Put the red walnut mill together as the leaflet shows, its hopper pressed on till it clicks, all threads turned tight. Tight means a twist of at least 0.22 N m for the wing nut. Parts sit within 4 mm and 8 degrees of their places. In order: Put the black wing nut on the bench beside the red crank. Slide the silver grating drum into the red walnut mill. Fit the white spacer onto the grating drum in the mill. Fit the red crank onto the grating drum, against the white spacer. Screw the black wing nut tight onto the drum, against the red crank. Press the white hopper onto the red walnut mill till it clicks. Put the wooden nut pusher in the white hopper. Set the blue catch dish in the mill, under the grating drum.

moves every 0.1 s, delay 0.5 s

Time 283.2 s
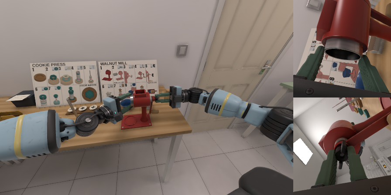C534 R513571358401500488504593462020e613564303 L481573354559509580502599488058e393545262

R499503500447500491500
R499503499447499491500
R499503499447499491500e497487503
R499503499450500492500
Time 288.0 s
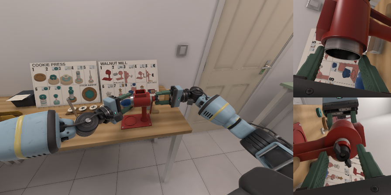C534 R514572358401500486500400498049e606586300 L481573354560509580503599487058e393545262

R500500500500500500461
hold
hold
hold
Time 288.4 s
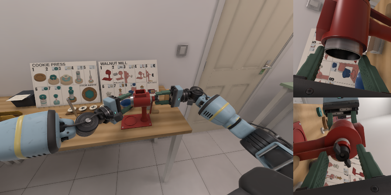C534 R514572358401501486500400497039e606586300 L481573354560509580503599487058e393545262

R501501500496500500500
R500500500478500497500
R500500501459500494500e506488503
R500500501450500492500
R500500501448500492500
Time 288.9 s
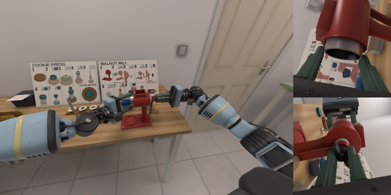C534 R514572358401500486500400497020e606586300 L481573354560508580503599488058e393545262

R500500501447500492500
R500500501447500492500
R500501500448500492500
R500501500448500491500e506486502
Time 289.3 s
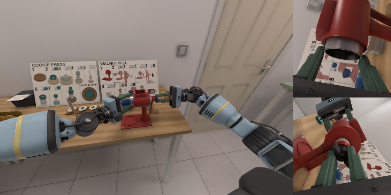C534 R513572358401500486494411546020e608582301 L481573354560509580503599487058e393545262

R500501501447500491500
R500501501447500491500
R500501501448500491500
R500501501448500491500e504486502
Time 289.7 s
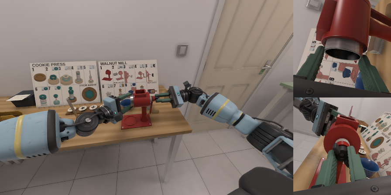C534 R514571358401499486488461591020e609579301 L481573354560508580503599487058e393545262

R500501501448500491500
R500502501448500491500
R500502501447500491500
R500502501447500491500
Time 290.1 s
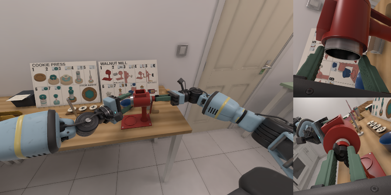C534 R513571358401498487488547588020e612573302 L481573354560508580503599487058e393545262

R500502501448500491500e501486503
R500502500448500491500
R500502500448500491500
R500503500447499491500
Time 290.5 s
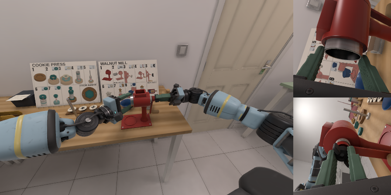C534 R513571358401499488494592538020e613569302 L481573354560509580503599487058e393545262

R500503500447499491500
R501503500448500491500
R501503500448500491500e499488503
R501503500447499491500
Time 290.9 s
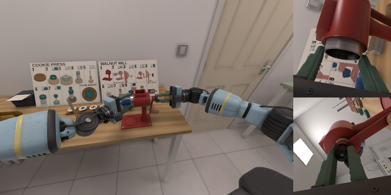C534 R513571358401500488504592462020e614564303 L481573354560509580503599487058e393545262

R501502500447499491500
R501502499447500491500
R501502499448500491500
R501502499451499492500e497489503
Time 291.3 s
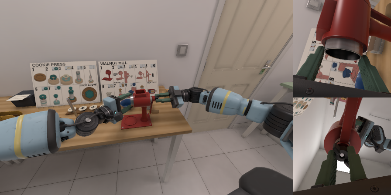C534 R513571358401500488511539408020e614560304 L481573354560509580503599487058e393545262

R501502500469499495500
hold
hold
hold
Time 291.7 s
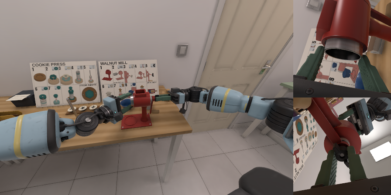C534 R513571358401501487511461409020e613555305 L482573354560509580503599487058e393545262

R501502499500499499529
hold
hold
hold
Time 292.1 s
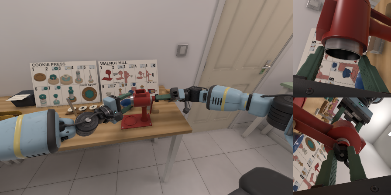C534 R513571358401500487509430429020e613552305 L481573354560509580503599487058e393545262

hold
hold
R501500500512500502500
R501500500532500506500
R501501501547500508500
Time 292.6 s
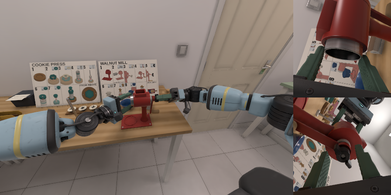C534 R513571357401501486509430430049e613552305 L481573354560509580503599487058e393545262

R500501501552500508500
R501500501552500508500e502508497
R501500500552500508500
R501500500552500509500
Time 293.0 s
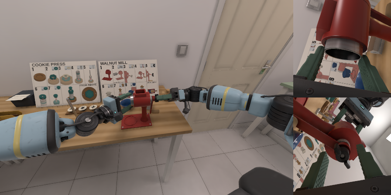C534 R513571357401501486510440421049e613552305 L481573354560509580503599487058e393545262

R501501500552500508500
R501500501552500508500e500508499
R500500501552500508500
R500500500552500509500
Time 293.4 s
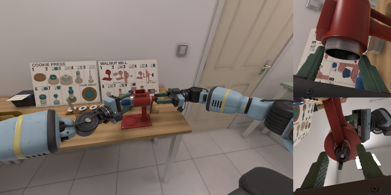C534 R513572358401501487513512402049e613557305 L481573354560509580503599487058e393545262

R501500500552500509500
R501500500552500508500
R501500500552500508500e499508499
R500500500552500508500
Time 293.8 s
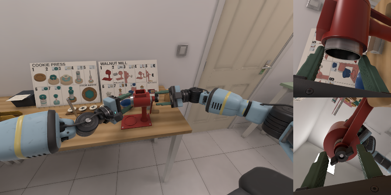C534 R514572358401501488508579439049e614561304 L481573354560508580503599487058e393545262

R500500500552500508500
R501499500552499508500
R501499501552499509500
R501500501552500509500e496511499
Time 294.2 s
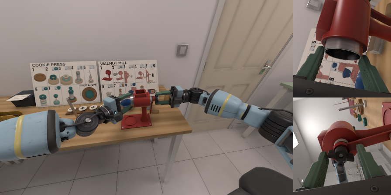C534 R514572358401500488498599512049e613567303 L481573354560508580503599487058e393545262

R500500500551500509500
R501499499540500506500
R501501500520500503500
R501500500
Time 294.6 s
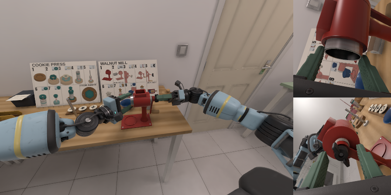C534 R514571358401499487489562578049e613571302 L481573354560508580503599487058e393545262

R500500500
hold
R500500500500500500460
R500500500500500500460
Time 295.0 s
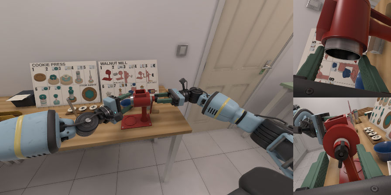C534 R514572358401499487487502599049e611575301 L481573354560508580503599487058e393545262

R501500500500500500460
R501500500500500500470
hold
hold
R501500501488500498500
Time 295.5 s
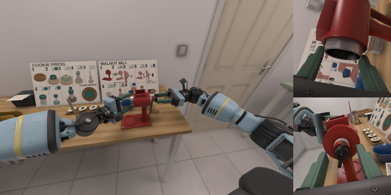C534 R514572358401499486486500599037e611576301 L481573354560508580503599487058e393545262

R501500501468500495500e503490501
R501500501453500493500
R501501501448500492500
R501501501448500491500
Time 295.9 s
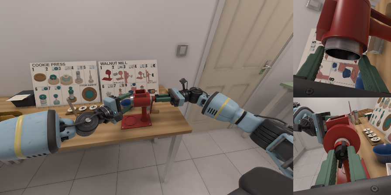C534 R514572358401499486486500599020e611576301 L481573354560508580503599488058e393545262

R501501501448500491500
R501501501447500491500
R501502501447500491500e503486502
R501502501448500491500
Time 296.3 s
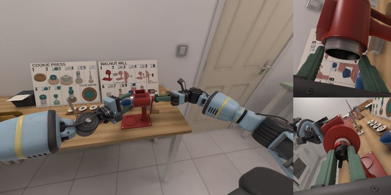C534 R514572358401499487487540591020e612573302 L481573354560508580503599488058e393546262

R501502501448500491500
R501502501448500491500
R501503501448500491500
R501503501448500491500
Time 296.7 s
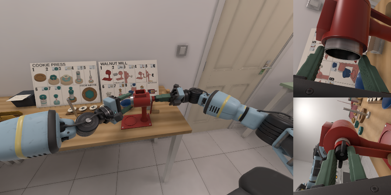C534 R514572358401499487494593537020e613569303 L481573354560508580503599487058e393546262

R501503500447500491500e500486503
R501503500447500491500
R501503500448499491500
R501503500448499491500
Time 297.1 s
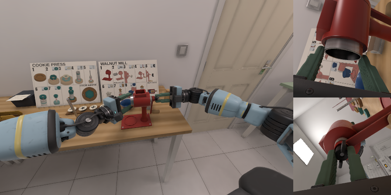C534 R514571358401499488504592461020e614564303 L481573354560509580503599487058e393545262

R501503500447499491500
R501503499447499491500
R501503499448499491500e497488503
R502503499459499493500
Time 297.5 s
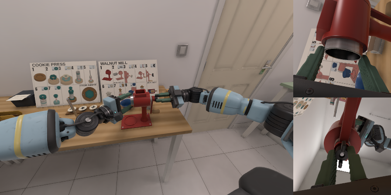C534 R514571358401500488511528405020e614558304 L482573354560509580503599487058e393545262

R502503499480499496500
hold
hold
R502502499500499500529
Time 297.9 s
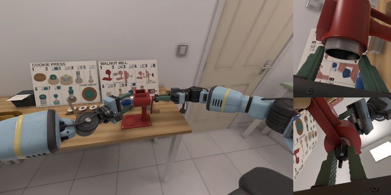C534 R513571358401500488511461409020e613555305 L482573354560509580503599487058e393545262

hold
hold
hold
hold
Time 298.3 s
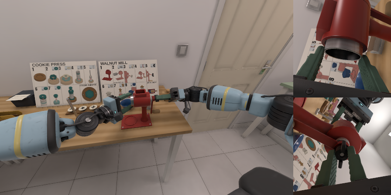C534 R514571358401501487509430429020e613552305 L482573354560509580503599487058e393545262

hold
R500501500504500500500
R500501500522500503500
R500500500541500507500
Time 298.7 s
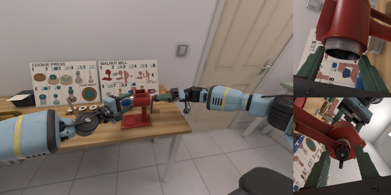C534 R514571358401501487509430429049e613552305 L481573354560509580503599487058e393545262

R501500500550500508500
R501500500552500508500
R500500501552500508500e501509498
R500501501552500508500
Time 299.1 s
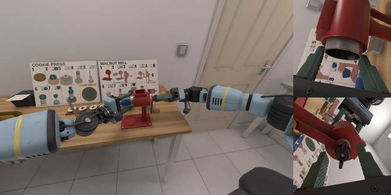C534 R514572358401501486509434425049e613552305 L481573354560509580503599487058e393545262

R500500500552500509500
R500501500552500509500e500508499
R500500500552500508500
R500500501553500508500
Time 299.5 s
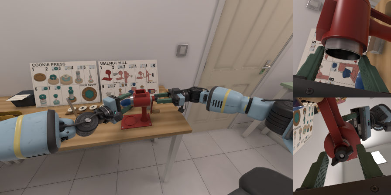C534 R514572358401501487513503401049e614557304 L481573354560508580503599487058e393545262

R501500500553500508500
R501500500552500508500
R501499500552500508500
R500500500552500509500
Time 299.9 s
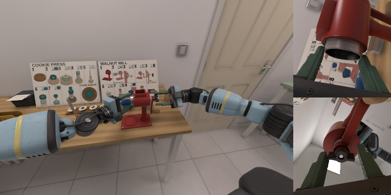C534 R513572358401500488508572432049e614561304 L481573354560508580503599487058e393545262

R500500500552499509500e497509499
R500500500552499508500
R500499501552500508500
R500501500552500509500
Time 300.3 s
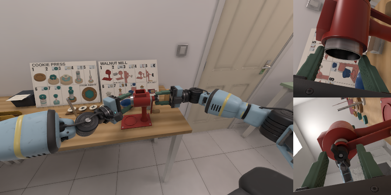C534 R513572358401500488500600503049e614565303 L481573354560508580503599487058e393545262

R501500500552500509500
R501500500552500508500e497509499
R500499500552500508500
R500499500552500509500
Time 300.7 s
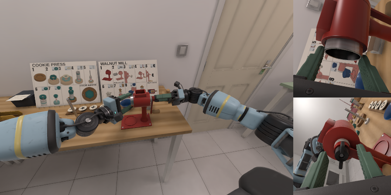C534 R513572358401499487490569572049e612570302 L481573354560508580503599487058e393545262

R500500500552500509500
R501501500553500508500e496510498
R500500499553500508500
R500500499552500508500
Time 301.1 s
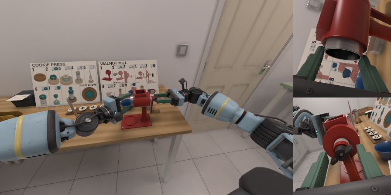C534 R513571358401499486487488598049e610576302 L481573354560508580503599488058e393545262

R500501500552500508500
R501500500549500508500e494510498
R501500500531500505500
hold
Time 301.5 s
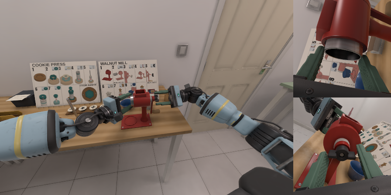C534 R513572358401500486491427568049e609580301 L481573354560508580503599487058e393545262

hold
R500500500
R500500500500500500460
R500500500500500500460
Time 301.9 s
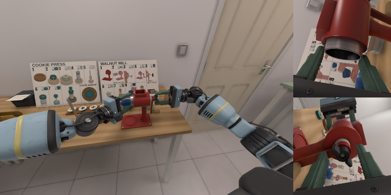C534 R513572358401500486499400503049e606585300 L481573354560508580503599487058e393546262

R501500500500500500460
R501500500500500500471
hold
hold
R501501500496500499500
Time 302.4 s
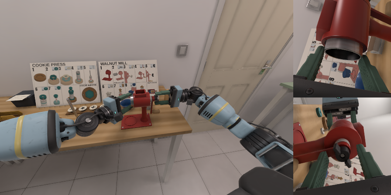C534 R513572358401500486500400499043e606586300 L481573354560508580503599487058e393546262

R501501500479500497500
R501501500461500494500
R501500501451500492500
R501501501449500492500e507487503
R501501501449500492500
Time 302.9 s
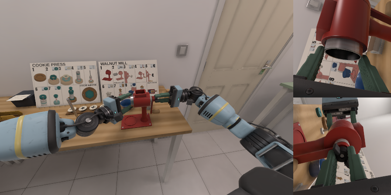C534 R513572358401500486500400499020e606586300 L481573354560508580503599488058e393546262

R501501501450500492500
R501501501450500492500
R501501501449500492500
R501501501449500492500e505486502
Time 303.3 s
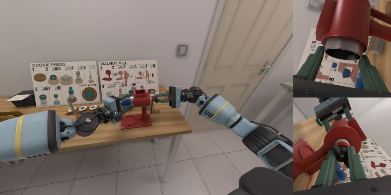C534 R513572358401500486493416553020e608582301 L481573354560508580503599487058e393546262

R501501501450500492500
R501501501450500492500
R501501501449500492500
R501502501449500492500
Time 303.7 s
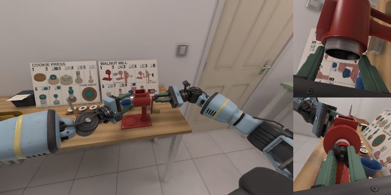C534 R513571358401499486487466593020e610578301 L481573354560509580503599487058e393545262

R501502501450500492500e503487502
R501502501450500492500
R501502501449500492500
R501502501449500492500
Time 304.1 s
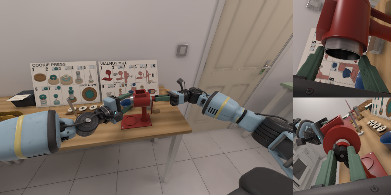C534 R513571358401499487488540591020e612573302 L481573354560509580503599487058e393545262

R501502500450500492500
R501502500450500492500
R501502500449500492500e500486504
R501502500449499492500
